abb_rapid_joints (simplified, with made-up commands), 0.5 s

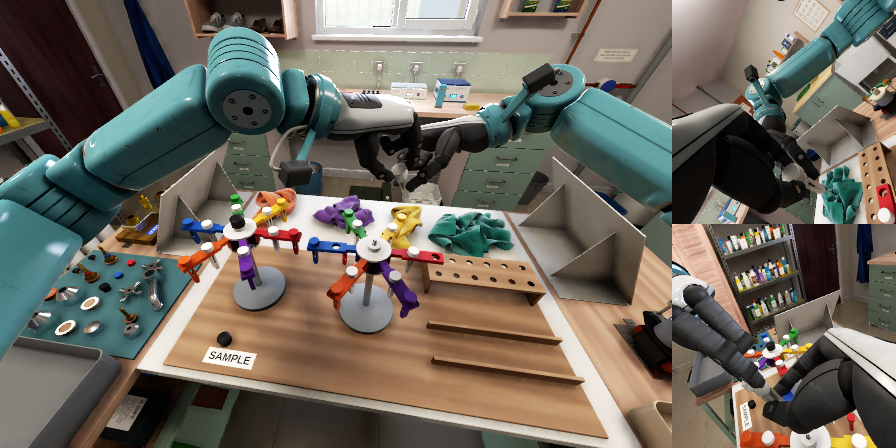R joints 92 31 -71 70 134 -75 8, 487 -50 426, -65 49 -57, 64 77 -6, 1, tips 16 34 124, 16 56 126, 6 45 63. L joints 90 31 -61 114 69 -55 17, 467 -33 457, 34 -37 -86, -32 82 -48, 8, tips 15 -30 124, 16 -63 125, 7 -44 67. Torso joints 365. Base. Head 8 41. Camera 133 12 630, 75 10 -65, 14 -99 0
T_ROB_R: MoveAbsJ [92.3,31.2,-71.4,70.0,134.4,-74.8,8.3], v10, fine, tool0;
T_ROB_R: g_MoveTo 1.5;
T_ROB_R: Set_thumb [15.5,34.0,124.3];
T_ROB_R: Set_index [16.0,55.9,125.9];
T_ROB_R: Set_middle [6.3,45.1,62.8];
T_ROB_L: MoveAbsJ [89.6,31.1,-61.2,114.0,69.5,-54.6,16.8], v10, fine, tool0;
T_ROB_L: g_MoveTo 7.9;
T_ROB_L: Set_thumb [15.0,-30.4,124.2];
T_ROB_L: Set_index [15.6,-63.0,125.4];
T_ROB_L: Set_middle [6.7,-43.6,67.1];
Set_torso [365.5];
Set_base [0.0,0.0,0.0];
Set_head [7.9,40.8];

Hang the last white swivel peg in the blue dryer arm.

T_ROB_R: g_MoveTo 12.6;
T_ROB_R: Set_thumb [15.3,27.2,124.4];
T_ROB_R: Set_index [14.7,64.4,125.1];
T_ROB_R: Set_middle [6.3,46.1,66.8];
T_ROB_L: g_MoveTo 0.0;
T_ROB_L: Set_thumb [15.2,-35.8,123.1];
T_ROB_L: Set_index [15.7,-58.2,124.1];
T_ROB_L: Set_middle [6.7,-44.5,66.0];
Set_base [-0.1,-0.1,0.0];
